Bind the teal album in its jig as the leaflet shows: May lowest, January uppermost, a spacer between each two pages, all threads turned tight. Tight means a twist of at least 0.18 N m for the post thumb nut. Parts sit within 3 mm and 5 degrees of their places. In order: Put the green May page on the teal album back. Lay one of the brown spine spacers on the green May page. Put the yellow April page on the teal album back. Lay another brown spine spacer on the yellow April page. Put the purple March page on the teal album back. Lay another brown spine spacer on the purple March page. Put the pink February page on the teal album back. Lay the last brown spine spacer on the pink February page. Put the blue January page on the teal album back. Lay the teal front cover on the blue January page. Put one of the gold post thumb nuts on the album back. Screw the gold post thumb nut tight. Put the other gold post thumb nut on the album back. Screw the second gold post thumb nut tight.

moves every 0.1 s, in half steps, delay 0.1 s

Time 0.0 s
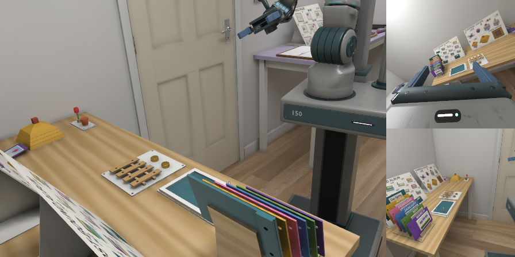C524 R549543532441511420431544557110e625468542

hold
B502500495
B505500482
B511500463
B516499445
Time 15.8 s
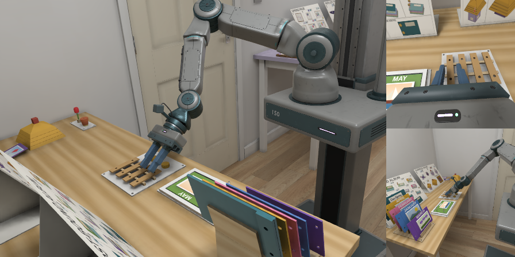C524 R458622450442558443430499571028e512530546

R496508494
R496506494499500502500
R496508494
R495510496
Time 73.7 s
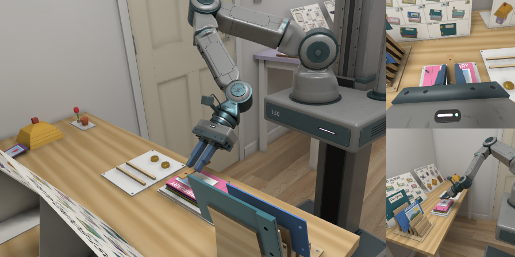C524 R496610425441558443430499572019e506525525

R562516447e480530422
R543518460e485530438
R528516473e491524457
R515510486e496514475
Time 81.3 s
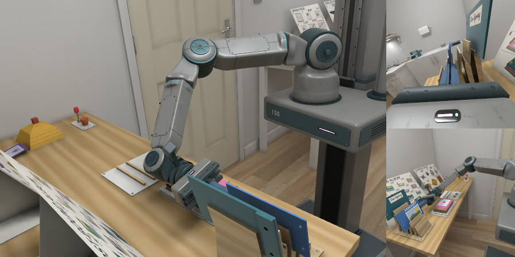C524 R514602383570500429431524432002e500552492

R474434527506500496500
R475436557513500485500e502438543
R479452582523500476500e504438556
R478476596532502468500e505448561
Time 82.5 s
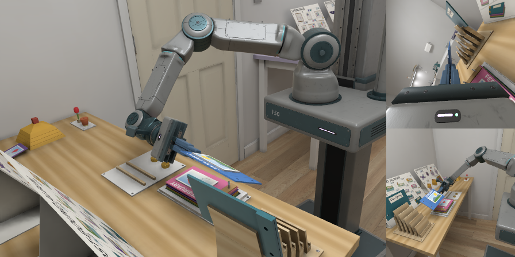C524 R494599424568509427463590476002e501541519

R460540569541504467500e498528525
R465540560535502472500e498532518
R473538550527502477500
R482530536518502483500
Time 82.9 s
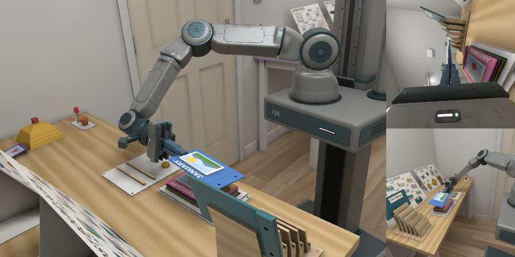C524 R486607437569513429484599503002e501547523

R489520521512502489500
R495510509
R499504504
R499500502
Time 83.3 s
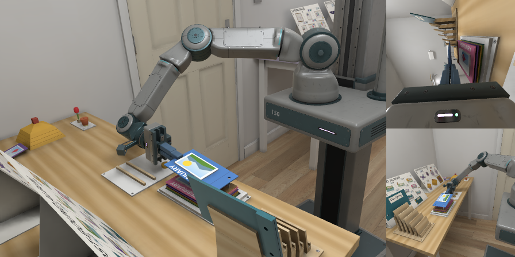C524 R484611441569514429490599510002e500548523

hold
hold
hold
hold
R501504498
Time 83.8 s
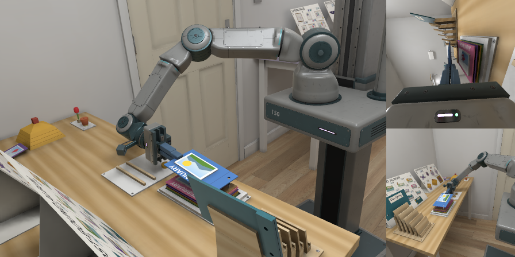C524 R484611442569514429490599510002e500548523

R499510497501500498500
R499512497
R500514500
R502514501
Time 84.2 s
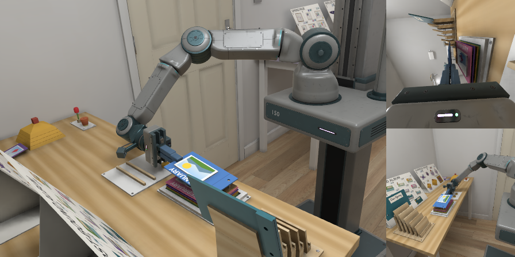C524 R484613441569514429491599511002e500550522

R500514500
R500510500
R500506500501500503500
R500504500
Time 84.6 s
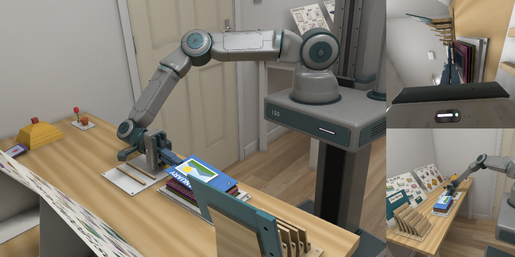C524 R484615441569514429491599511002e500552522

hold
hold
hold
R500498500500500500530
hold
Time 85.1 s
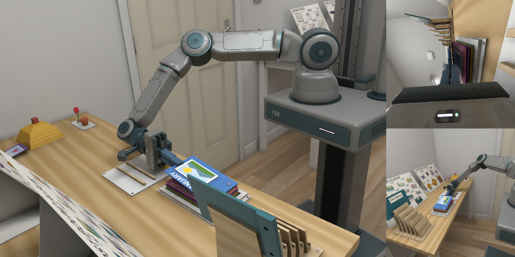C524 R484616441569515429490599511002e500552522

hold
hold
R499500502
R491498509
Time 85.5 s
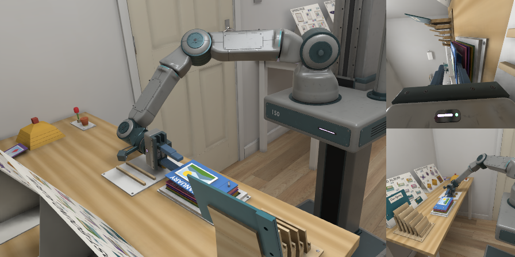C524 R484616441569515429490599511032e500552522

R480494516
R473474523499500502500
R475454517496500505500
R491448478484496516500
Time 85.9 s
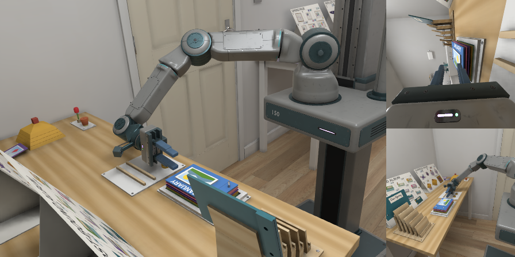C524 R479611445568516429488599510032e500550523

R506456430470494528500
R517464398461492533500e495498458
R520468395461494535500
R523470394461494535500
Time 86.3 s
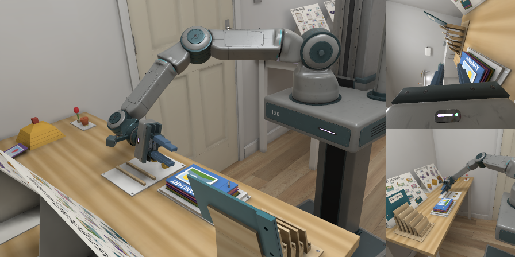C524 R481603428569513429467593486032e500549516

R522470396461494535500
R520470395461494535500
R520470395463494536500
R522472396463494536500e502506431
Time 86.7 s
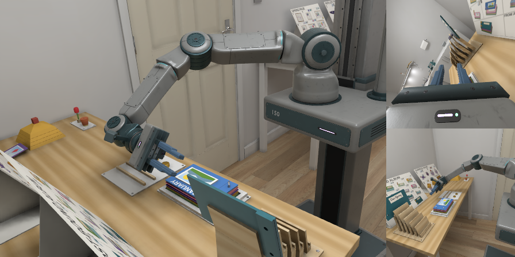C524 R485597406570511429447574460032e499552505

R520470395461494535500e507502422
R520470395461494535500e511500415
R521472399463494534500e515500412
R519474411469494530500e520498422
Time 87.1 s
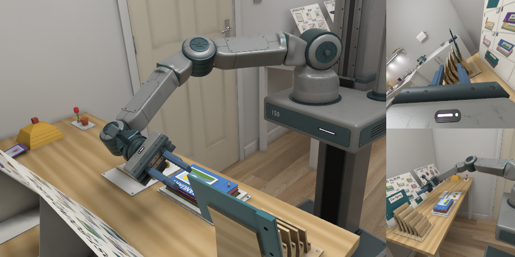C524 R490591385571510430434545440032e501553488

R515480429473496525500e518502434
R510486451480498516500e515500450
R506490468488500511500
R503496484494500506500
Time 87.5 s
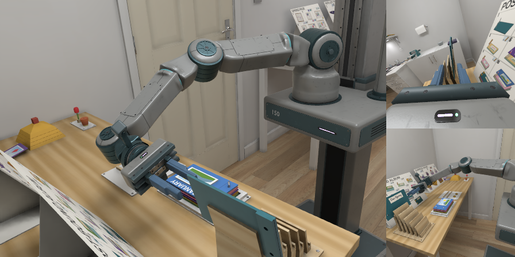C524 R492588373571509430431526433032e504553477

hold
R500500500
hold
hold
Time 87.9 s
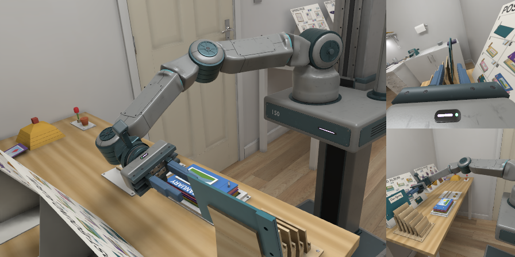C524 R492588372571509430430524432032e504553476

hold
R501500498500500500483
R503500497
R504502495
R504502495
R504502495
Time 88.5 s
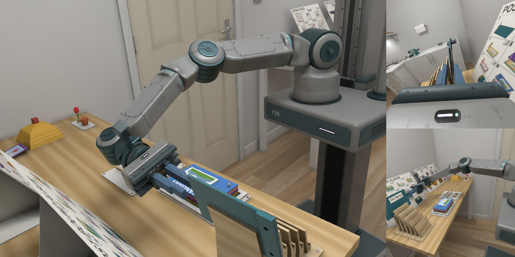C524 R493588372571509430430525432015e504553476

R506500496502500501500
R507502492
R509502491
R516502484
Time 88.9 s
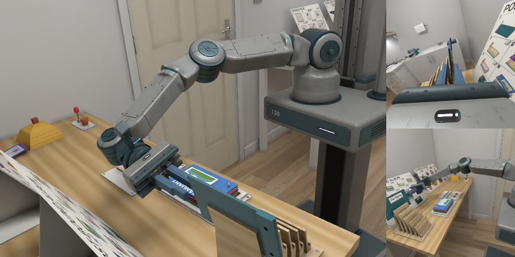C524 R493588371571510430430525433015e505553475

R519502481
R519502481
R515502486500502500500
R509500492
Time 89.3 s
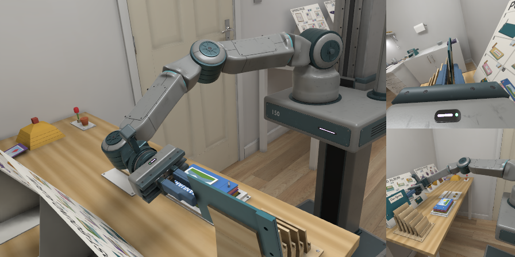C524 R497589367571510430430525433015e505553474

hold
hold
hold
R500500500500500500485
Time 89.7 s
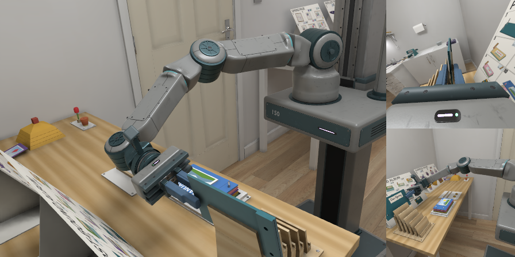C524 R498589366571510430430525433015e505552474

hold
R500500500
hold
R500498500
R498484499
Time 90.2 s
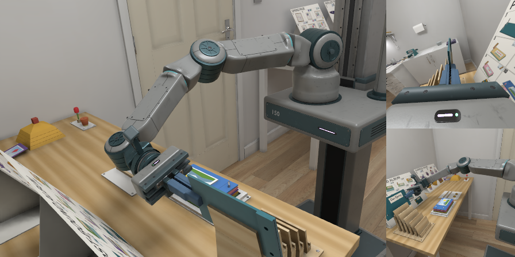C524 R498589366571510430430525433003e505553474

R497464497
R494436498
R492414504501500496500
R489408532511500487500e498436525
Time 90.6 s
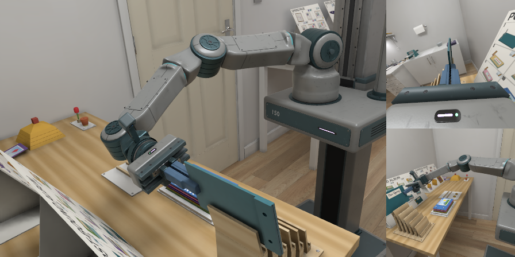C524 R497577366570510430430526433003e505546475

R487424565523500476500
R483460594532500468500
R482498604535500465500
R483536602535500465500e483500575
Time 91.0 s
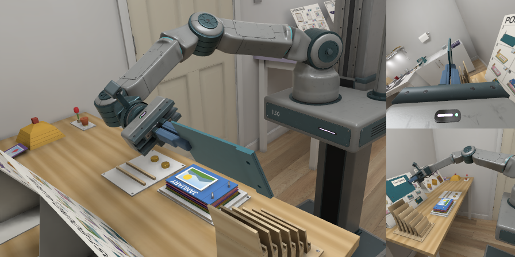C524 R494568382572510431437552442003e504535488

R483558595536500468500
R483570594536502468500
R486570592536502468500
R486570592534502469500e491524552
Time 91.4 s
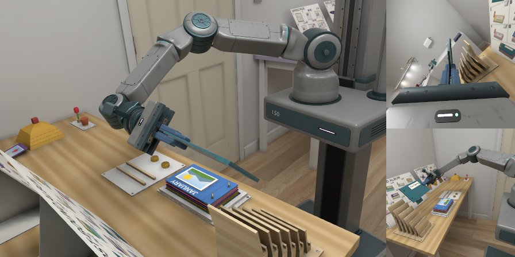C524 R491579400573510432450575457003e502536498

R484570592534502469500e491532552
R484570592535502470500e492532548
R484570592535502470500
R486570592535500470500e498536544
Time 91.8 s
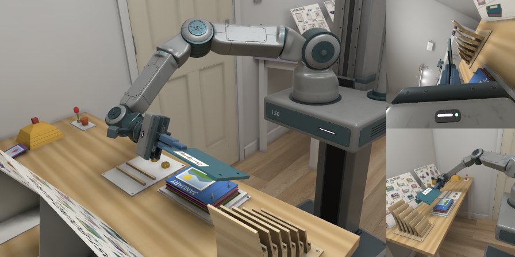C524 R488595421574511433470594482003e500543510

R485568588533500471500e497542539
R487562576527502475500
R489554559522502480500
R492538542515500486500
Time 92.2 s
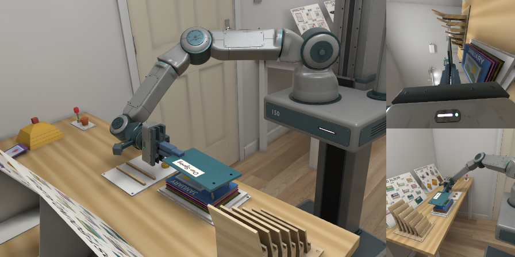C524 R485607436575511435487599501003e499549516

R496524526511500491500
R498510512506500496500
R499504504
R500502500
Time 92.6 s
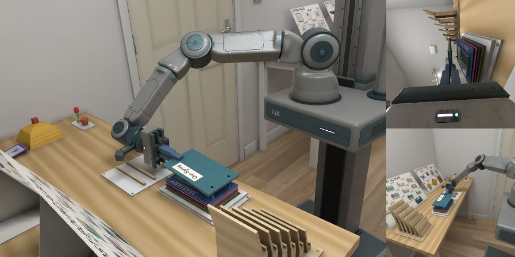C524 R484611441575511435493599508003e499553517

hold
hold
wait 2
R500504500
R500510500
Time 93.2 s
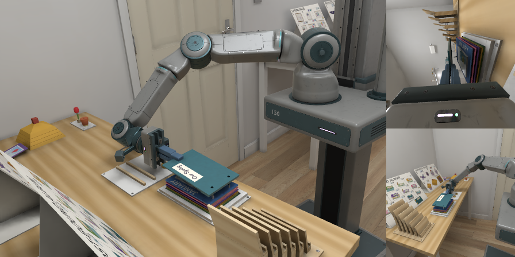C524 R484611441576511435492599508003e499553517

R501514498502502501500
R501512498
R500510500502500501500
R500512500501500503500
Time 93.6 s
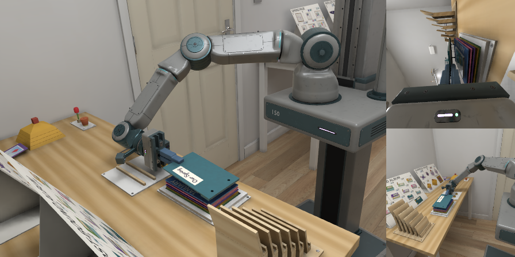C524 R484614440575512435492599509003e499555517

hold
R500502500502500501500
hold
hold
